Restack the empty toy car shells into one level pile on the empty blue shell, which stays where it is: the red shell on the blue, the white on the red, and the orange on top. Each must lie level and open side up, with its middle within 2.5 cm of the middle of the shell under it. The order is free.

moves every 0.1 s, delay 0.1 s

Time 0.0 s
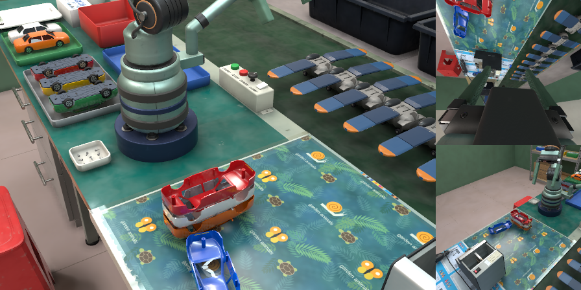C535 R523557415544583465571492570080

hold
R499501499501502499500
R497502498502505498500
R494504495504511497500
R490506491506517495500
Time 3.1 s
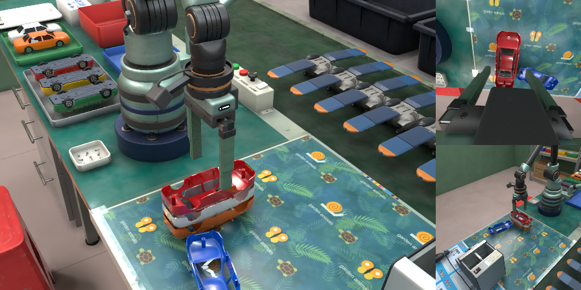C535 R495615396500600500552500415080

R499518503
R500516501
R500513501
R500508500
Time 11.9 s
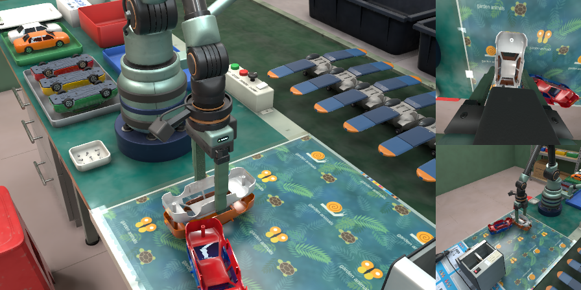C535 R494627397500600500550500413057

R501465494500520500500
R501469489500530500500
R501477483501535500500
R501485479501535500500
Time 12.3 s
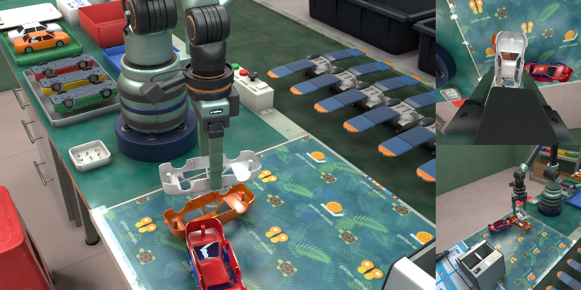C535 R495613394500600499519499402057

R501493477500535500500
R501497476499535500500
R501501476500535500500
R501503477500535500500
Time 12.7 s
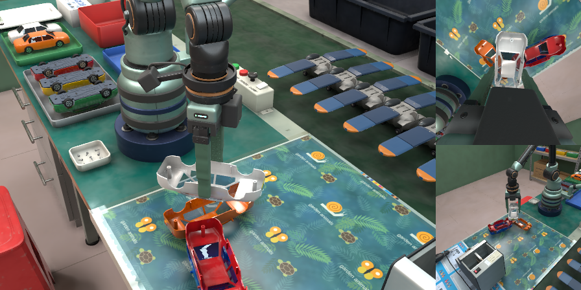C535 R495610384500600500468500405057

R502505477499535500500
R502506476499535500500
R501508475500535500500
R501509474500533500500
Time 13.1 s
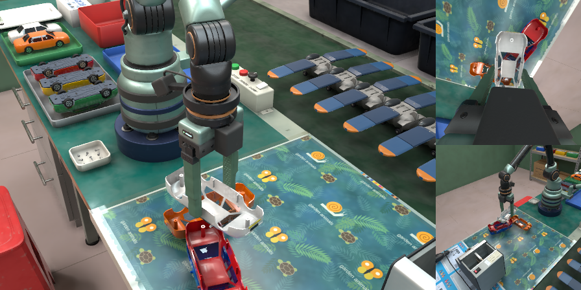C535 R496613374500600500426500433057

R501510476499529500500
R501510479499524500500
R501509484499517500500
R501507490500510500500
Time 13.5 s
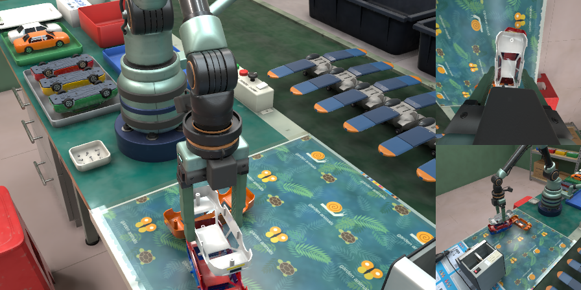C535 R496617364500600500406500467057

R501504495
R500502499500501500500
R500500500
hold
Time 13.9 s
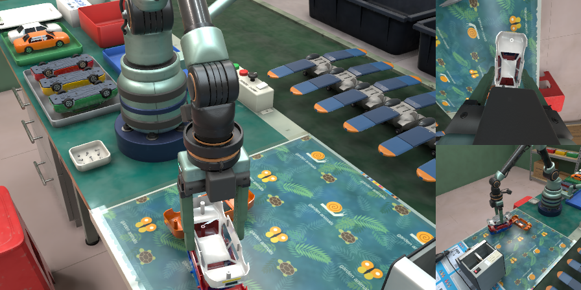C535 R496618363500600500404500473057

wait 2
R500505501
R500510501
R500513501
R500512500
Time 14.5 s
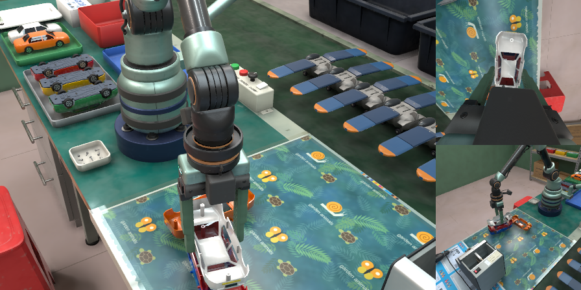C535 R496620363500600500404500473057

R500509500
R500505500
R500503501
R500502501500500500523
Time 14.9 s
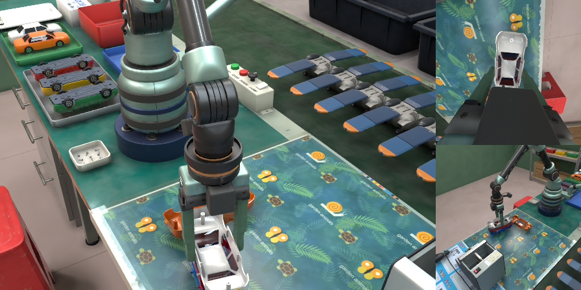C535 R496624363500600500404500473057

hold
hold
hold
R500499500
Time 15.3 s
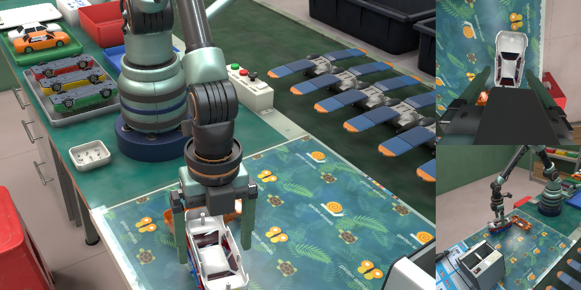C535 R496624363500600500404500473080

R500493500
R500486500
R499480503500497500500
R499477508500491500500
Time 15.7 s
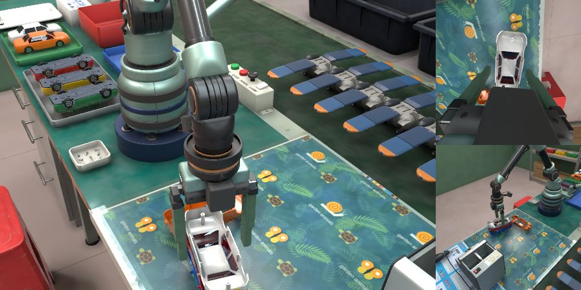C535 R496622363500600500404500473080

R499480515500481500500
R500485520500472500500
R499492522500467500500
R499496522500465500500
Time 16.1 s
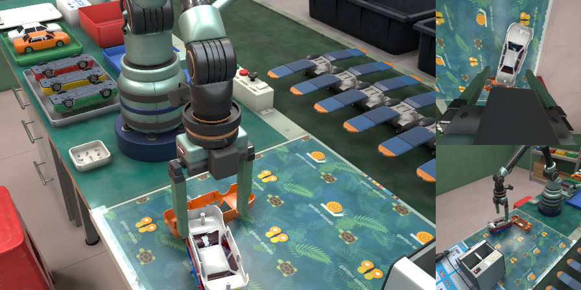C535 R496614369500600500414500450080

R499498521501465500500
R499499520501465500500
R499500520500464500500
R499501519500464500500
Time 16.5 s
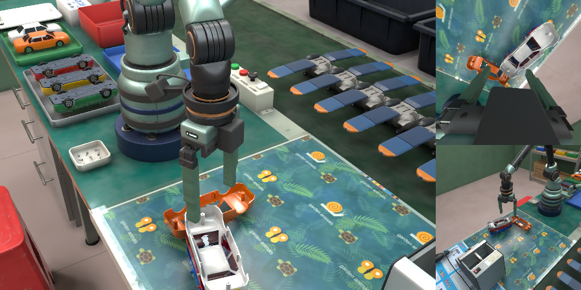C535 R496613378500600500449500414080

R498502519501464500500
R498502520501464500500
R499502521500465500500
R499503522500466500500
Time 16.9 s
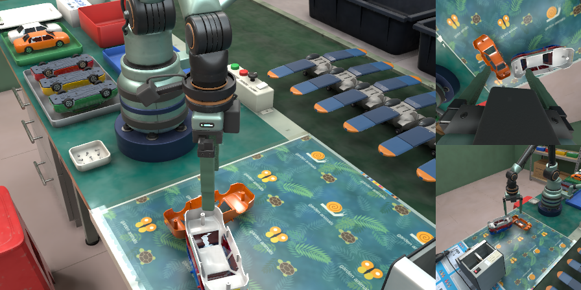C535 R495613385500600500493500400080

R499504521500470500500
R499505519500475500500
R499505514500482500500
R499505509501489500500
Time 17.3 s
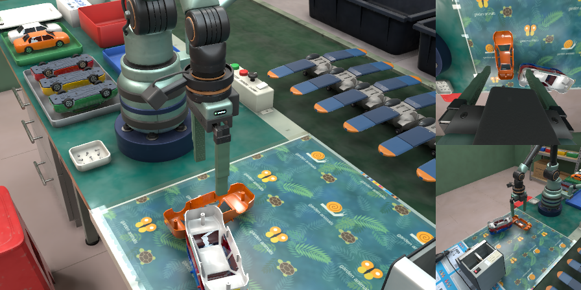C535 R495615395500600499542499409080

R500503505
hold
hold
R500500499500500500500
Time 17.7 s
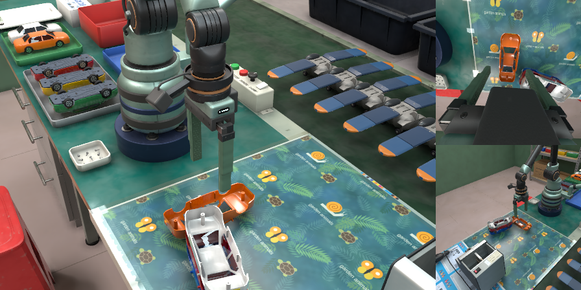C535 R494616397500600500551500414080

hold
R500501500
R500508500
R500517499
R500526499
R500531500
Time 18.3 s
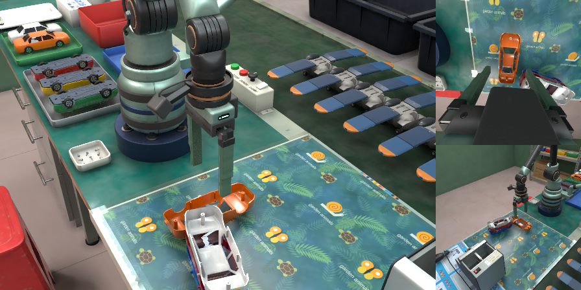C535 R494620397500600500551500414080

R500530500
R500525500
R500520500
R500516501
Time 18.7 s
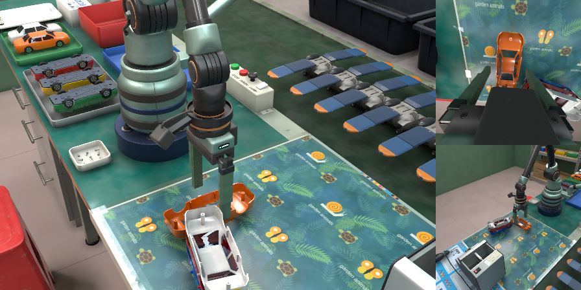C535 R494632397500600500551500414080

R500511500
R500506500500500500470
hold
R500501500
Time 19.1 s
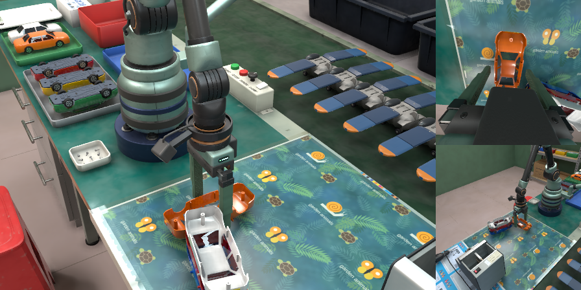C535 R494637397500600500551500414080

hold
hold
hold
R500499500
R500494501500500500490
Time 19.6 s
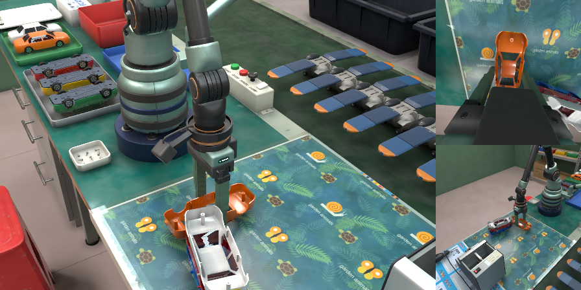C535 R495637397500600500551500414057

R500487502500501500500
R500475503500504500500
R500464503500509500500
R500460500500520500500
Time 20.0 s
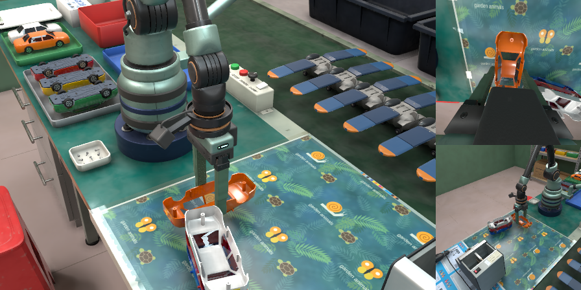C535 R494629398500600500548500412057

R500462496500530500500
R501467491500535500500
R501473486501535500500
R501480481501535500500
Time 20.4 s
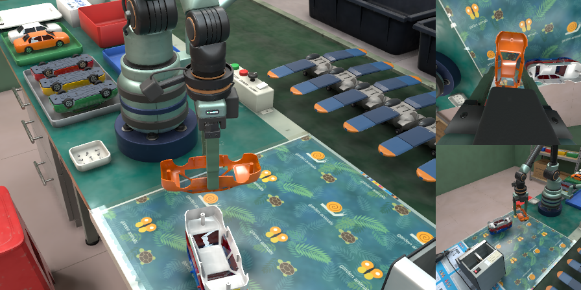C535 R495614395500600500507500400057

R501486477500535500500
R501491475500535500500
R501495474500536500500
R501498473500536500500
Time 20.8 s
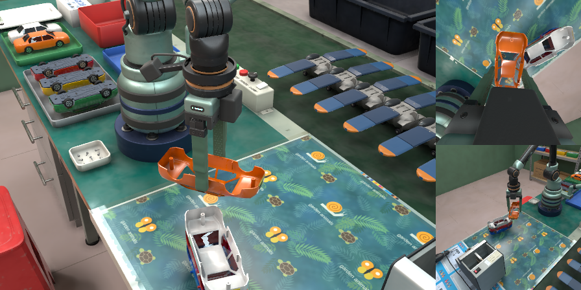C535 R495609387500600500463500407057

R502500472499535500500
R502502470499535500500
R502503469499534500500
R502505471500529500500
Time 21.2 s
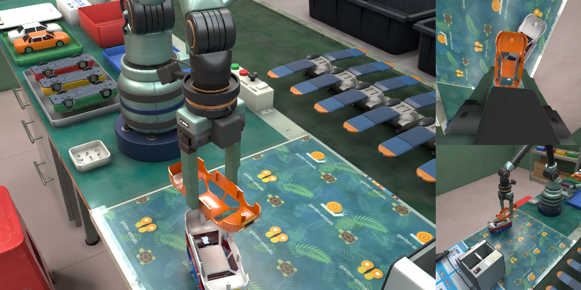C535 R496609373500600500418500443057

R501506474500524500500
R501506480499517500500
R501506487499510500500
R500504494
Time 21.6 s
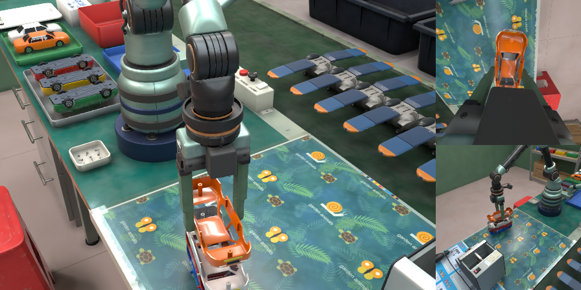C535 R496611364500600500404500471057

hold
R500500500499500500500
hold
R500499501500500500500
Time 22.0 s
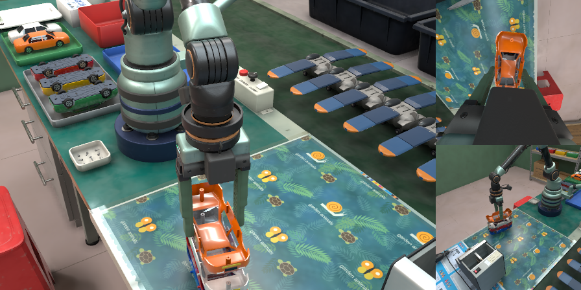C535 R496612363500600500404500473057

R500500500
R500505500
R501510501
R501513501
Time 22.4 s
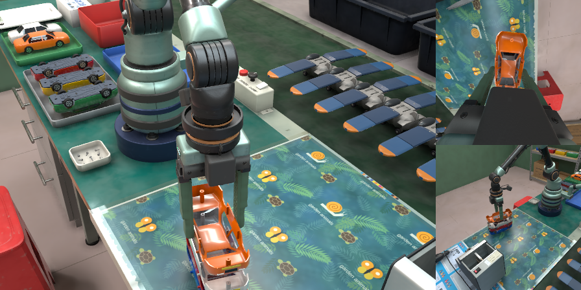C535 R496613363500600500404500473057

R500512500
R500509500
R500505500
hold
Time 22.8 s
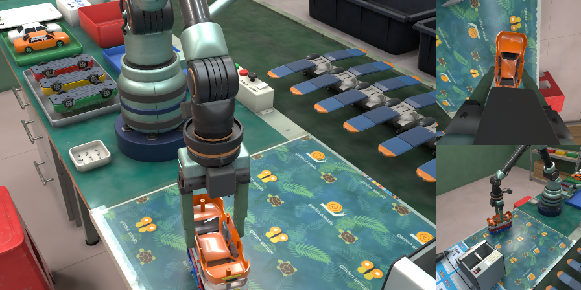C535 R497618363500600500404500473057

R500502500500500500523
hold
hold
hold
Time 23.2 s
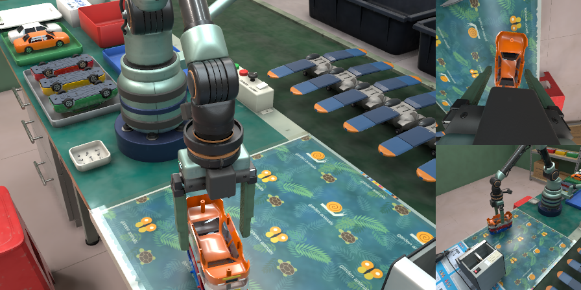C535 R497618363500600500404500473080

R500499500
R500493500
R500486500
R500480499497500499500
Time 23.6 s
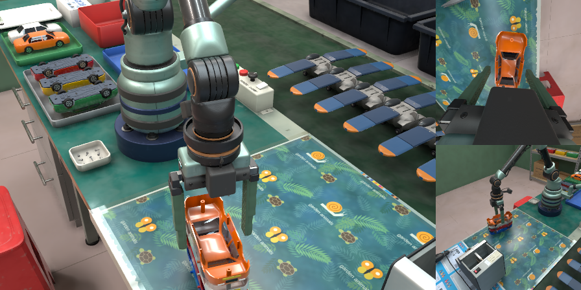C535 R497616363500600500404500473080

R501476498493500498500
R501473497488500496500
R501469496484500495500
R501467496482500494500
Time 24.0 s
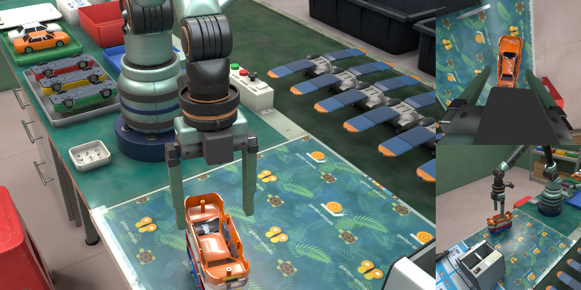C535 R497606362504599487404501473080

R501467496482500494500
R501466497481500494500
R501466498481500494500
R501468499482500494500
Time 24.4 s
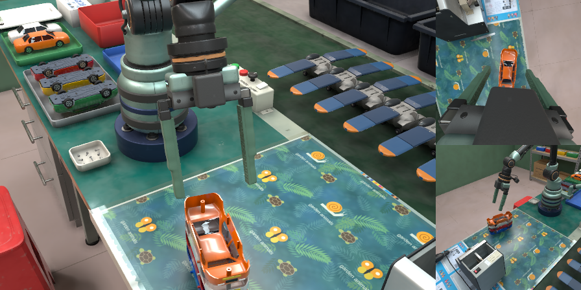C535 R497592361513591460404502473080

R500471500484500495500
R500478501489500496500
R499487501493500498500
R500494501
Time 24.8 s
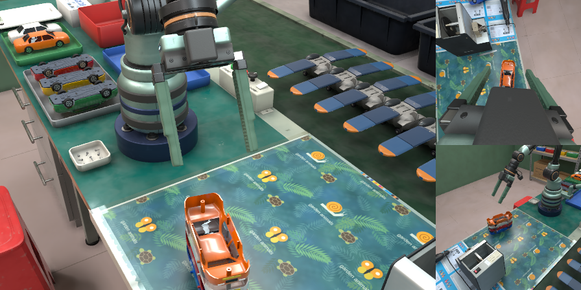C535 R497581361518580443404502472080

hold
hold
hold
hold
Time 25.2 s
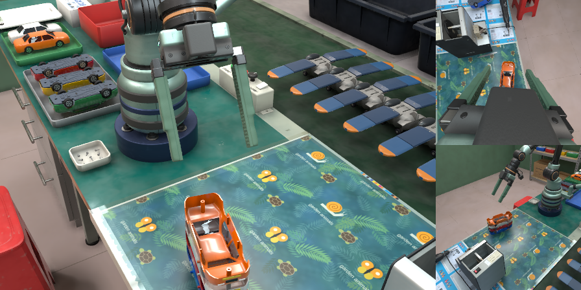C535 R497580361519579442404502472080

hold
hold
hold
hold
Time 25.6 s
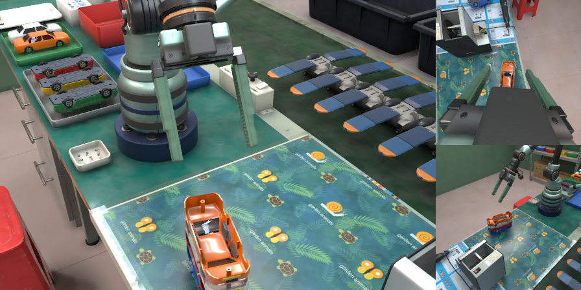C535 R497580361519579442404502472080

hold
hold
hold
hold
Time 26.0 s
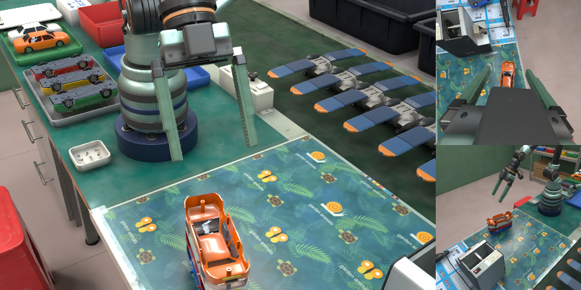C535 R497580361519579442404502472080

done
